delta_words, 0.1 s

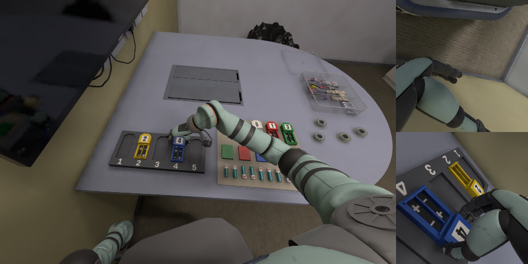R -49 535 326, -5 100 3, -100 -5 7, 40, tips 12 14 104, 18 66 105, 3 67 105. L -302 858 -136, -35 5 -94, -21 -98 2, 81, tips 13 10 103, 18 -89 104, 3 -90 105. Base. Head -17 46. Camera 1326, 4 81 58, 100 -5 0

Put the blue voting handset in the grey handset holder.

R left 2 down 6 away 1 tipnear 2 tipright 3 close 15t504529491i499480495m500489497 L right 0 B500500500
